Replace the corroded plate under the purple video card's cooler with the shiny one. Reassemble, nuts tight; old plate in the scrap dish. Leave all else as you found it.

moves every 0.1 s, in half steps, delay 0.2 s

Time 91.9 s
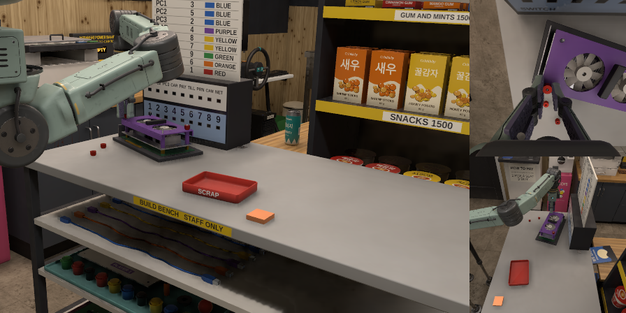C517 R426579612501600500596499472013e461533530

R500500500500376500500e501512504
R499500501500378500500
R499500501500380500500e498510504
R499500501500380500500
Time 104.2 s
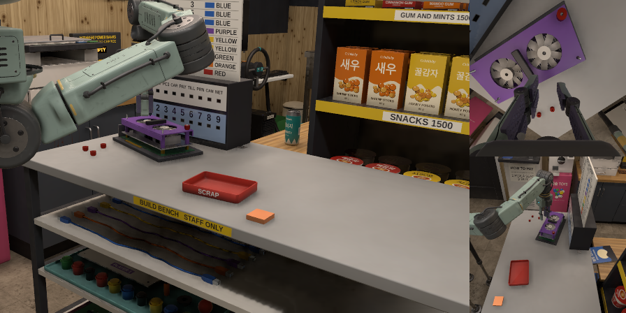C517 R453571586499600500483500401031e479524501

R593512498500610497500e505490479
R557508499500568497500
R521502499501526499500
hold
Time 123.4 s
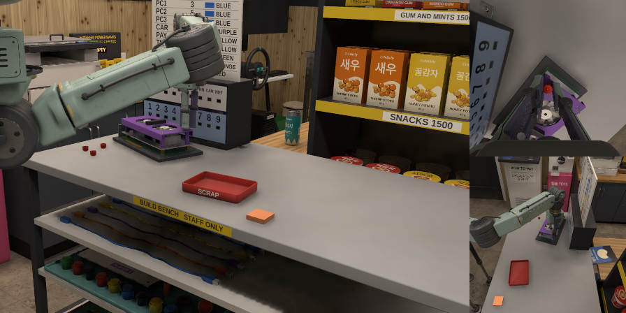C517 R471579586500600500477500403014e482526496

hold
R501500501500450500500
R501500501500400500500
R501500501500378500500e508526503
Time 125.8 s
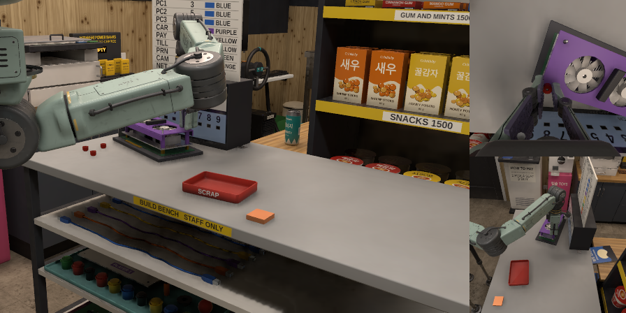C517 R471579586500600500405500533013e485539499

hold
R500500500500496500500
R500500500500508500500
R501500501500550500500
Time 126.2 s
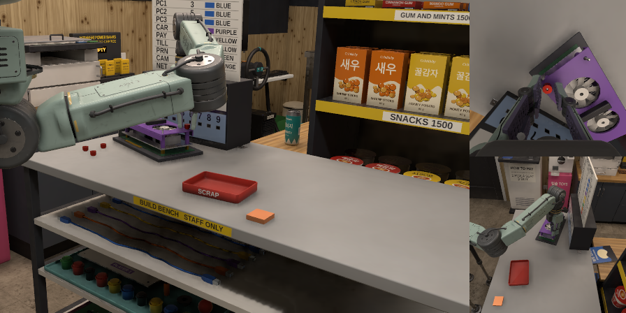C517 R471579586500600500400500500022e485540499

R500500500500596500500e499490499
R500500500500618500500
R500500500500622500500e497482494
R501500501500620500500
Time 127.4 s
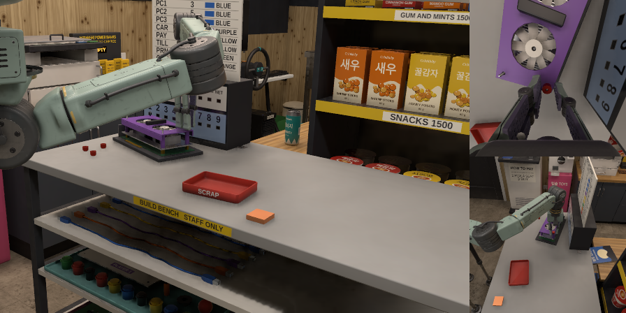C517 R472579586500600500579500561022e484531497

R500500500501624501500
R501500499501622501500
R500500500500622500500e499498501
R499500499499620501500
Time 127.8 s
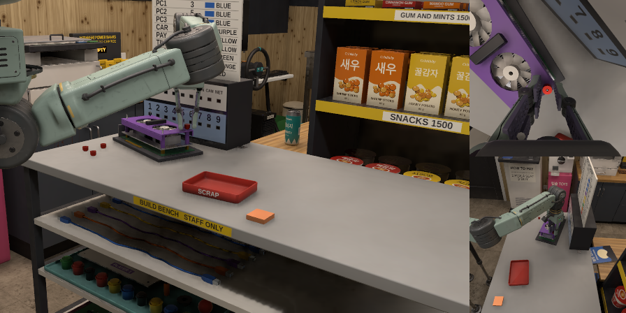C517 R472579586500600500597500475022e482526496

R499500499500622500500e503508500
R501500499500624500500
R500500500500620500500
R500500500500622500500e500500500
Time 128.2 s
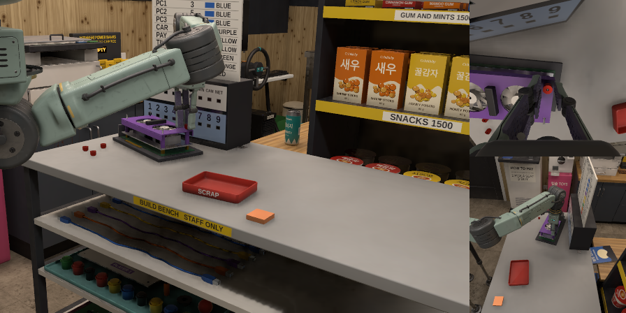C517 R472579586500600500542500409022e483527497

R500500500500624500500
R500500500501624501500e503504497
R499498501501620501500
R497500500500620500500
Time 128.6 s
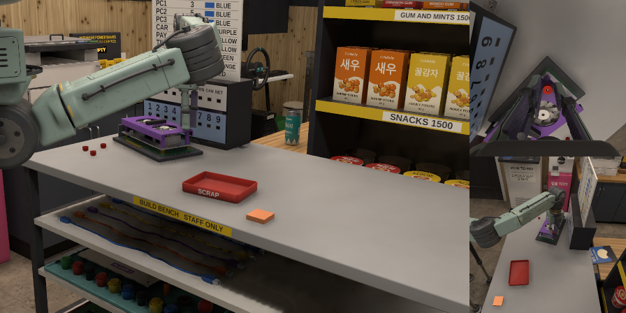C517 R472579586500600500464500407022e482526496

R500500500500612500486
R500500500500574500500
R500500500500530500500
hold
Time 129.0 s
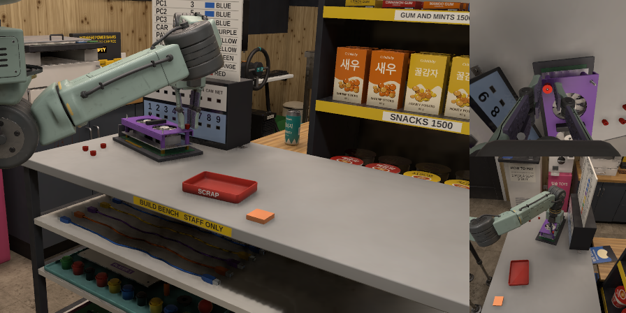C517 R471579586500600500410500456015e482524496

hold
R500500500500450500500e503508500
R500500500500400500500
R500500500500378500500e510528505
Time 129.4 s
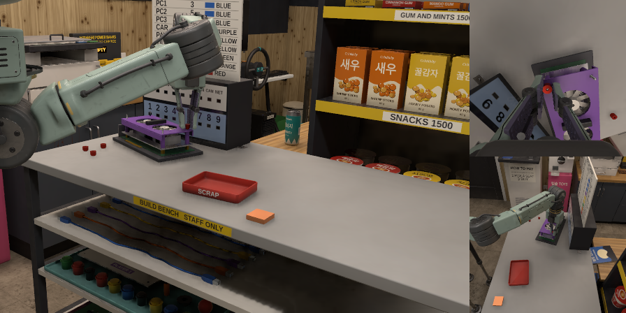C517 R471579586500600500415500447014e482525496

R501500501500378500500e507522504
R501500501500376500500
R501500501500378500500e506520503
R501500501500378500500
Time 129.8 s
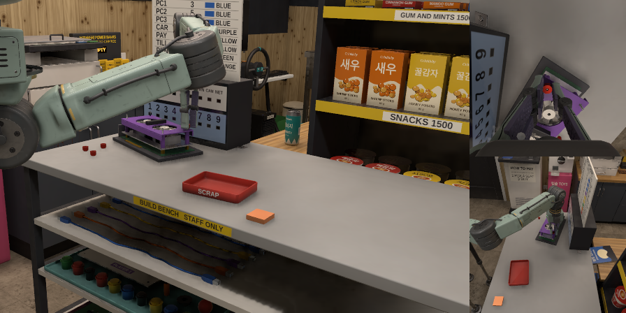C517 R471579586500600500500500400014e484530497

R501500501500378500500e504520504
R501500501500378500500
R501500501500378500500e504518504
R501500501500378500500
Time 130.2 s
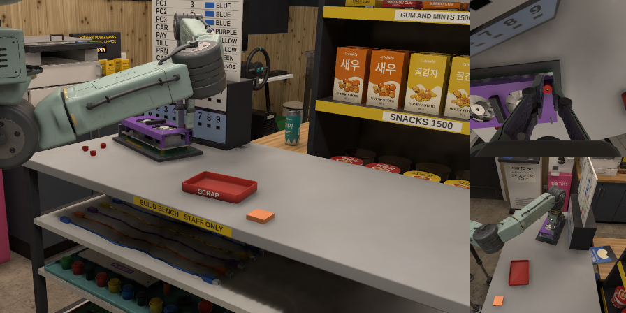C517 R472579586500600500578500438013e485535498

R500500503500378500500e501514504
R500500503500380500500
R500500503500378500500e499498501
R500500503500376500500e497486497
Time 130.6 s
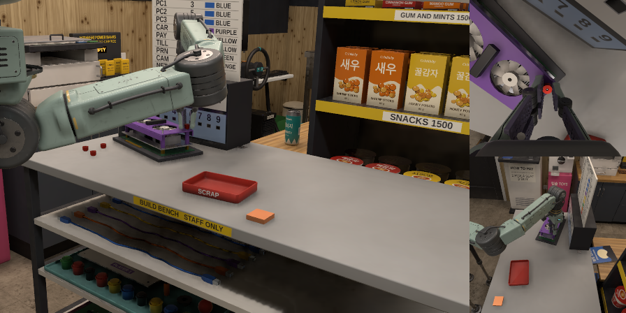C517 R472579586500600500597500522013e485538499

R500500503500378500500
R500500503500378500500e501510501
R499500501501378501500
R499500501500380500500e499488496
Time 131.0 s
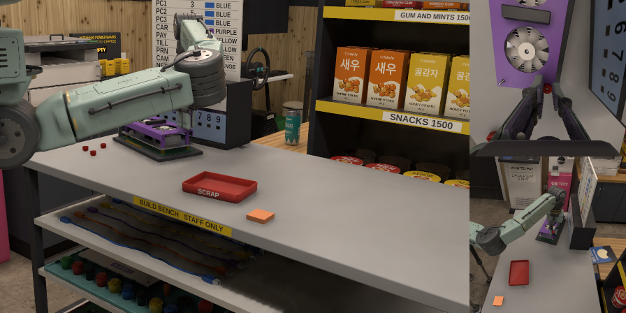C517 R472579586500600500542500591013e485538499

R499498501500380500500e497484497
R499498501500378500500e499498501
R500498500500378500500
R500498500500378500500e499492499
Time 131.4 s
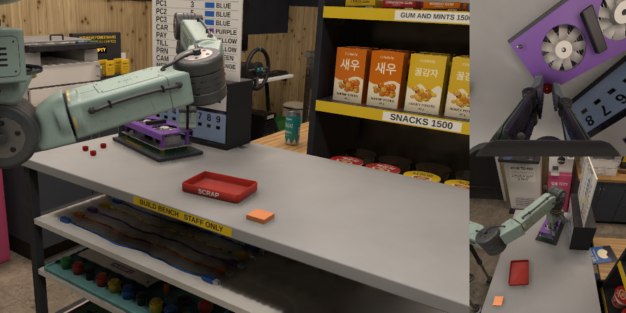C517 R471579586500600500466500594013e485537499

R499498499500378500500e499484493
R499496499500378500500e500496497
R500500500501386501500
R501500501500428500500
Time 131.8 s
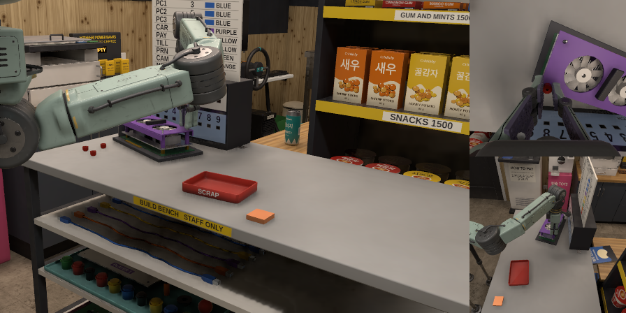C517 R471578586500600500402500522013e485537499

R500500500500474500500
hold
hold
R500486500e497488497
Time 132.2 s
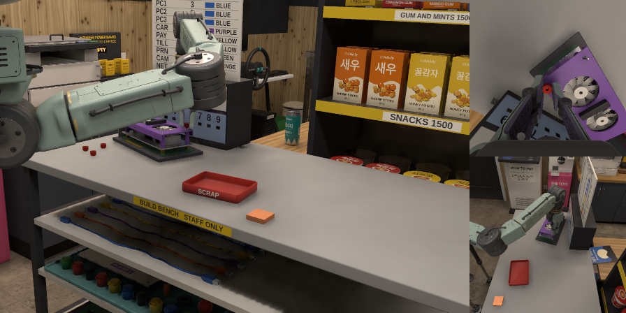C517 R471578586500600500400500500013e485539499

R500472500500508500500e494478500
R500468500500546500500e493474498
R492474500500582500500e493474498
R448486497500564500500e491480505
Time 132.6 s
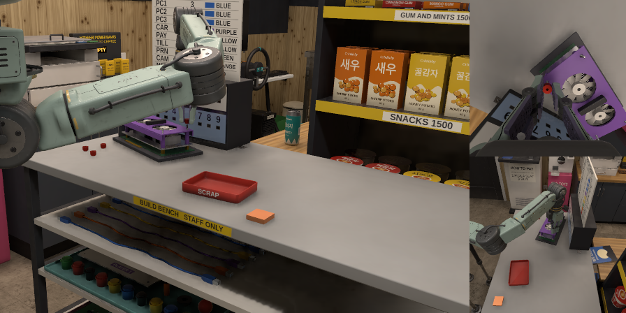C517 R471573586500600500403500523015e484535499

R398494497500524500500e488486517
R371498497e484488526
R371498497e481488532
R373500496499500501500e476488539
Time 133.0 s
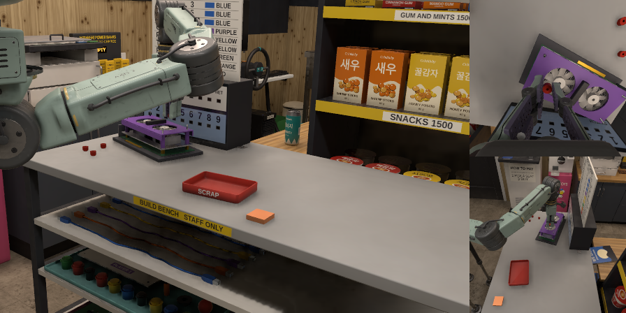C517 R454572586501600501409500542014e482531502

R376506496e472490543
R385532498e476504542
R408564498499502501500e483520538
R446598498e499544525
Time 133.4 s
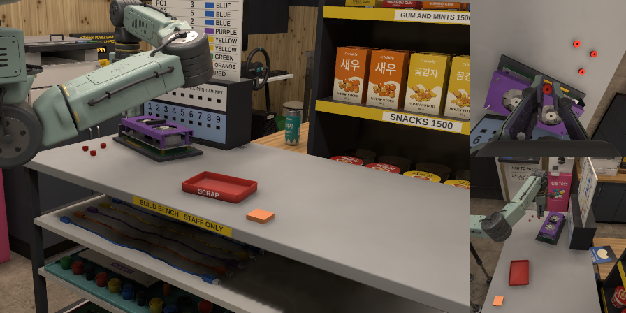C517 R425577585501600500409501542013e476530511

R483610499501502501500e511552509
R497586500e514540498
R500548500
R500518500
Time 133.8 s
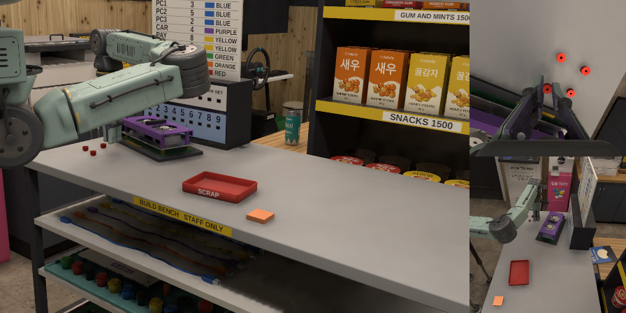C517 R421595585500600500410500544013e477538514

R503510500500500500515
hold
hold
hold
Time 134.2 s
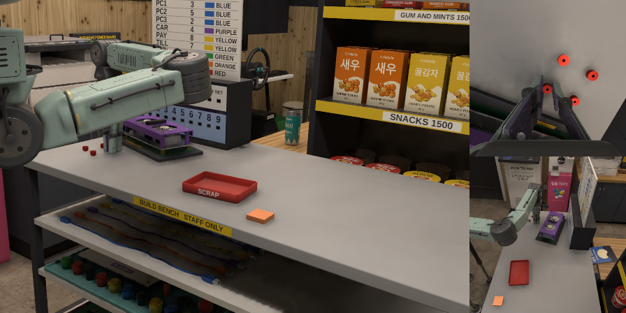C517 R421598585500600500410500544021e477540514

R500500500
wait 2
R500448500500510500506
R503396503500522500500e489448494
R517378509500530500500e485436492
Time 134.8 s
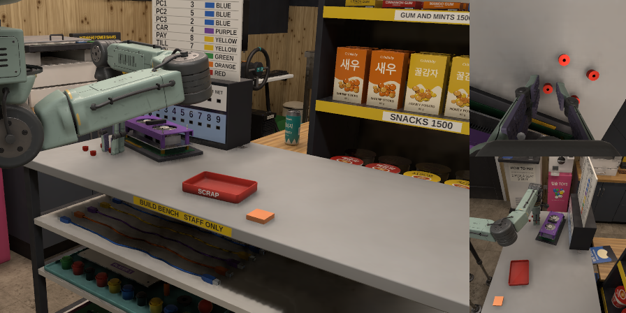C517 R421597585500600500410500544028e477539514

R539394521500534500500e486446491
R574432538500534500500e492468494
R599468550500532500500e496490498
R607496556499530501500e497504506
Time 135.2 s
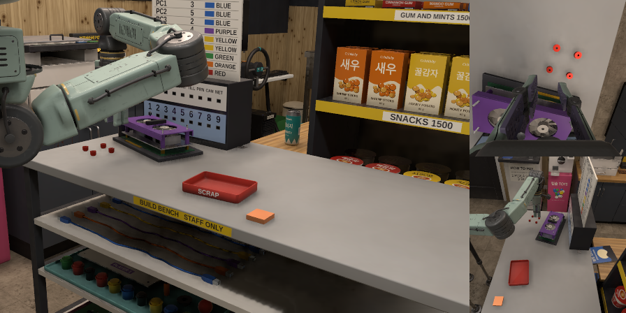C517 R429572589500600501424500565034e474528513

R601506553500526500500e497508511
R565506532500516497500
R525504512
hold
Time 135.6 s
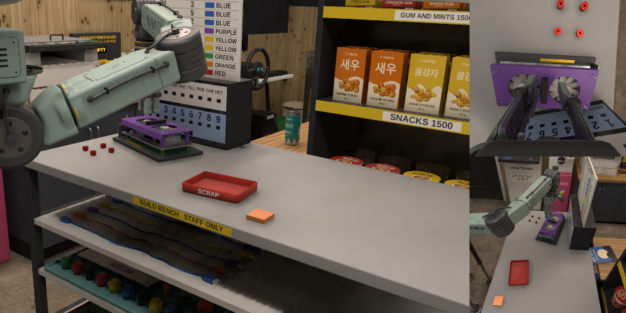C517 R448572598499600500437500577034e474529514

R500502500501500499500
R500506500
R501520501
R501534501
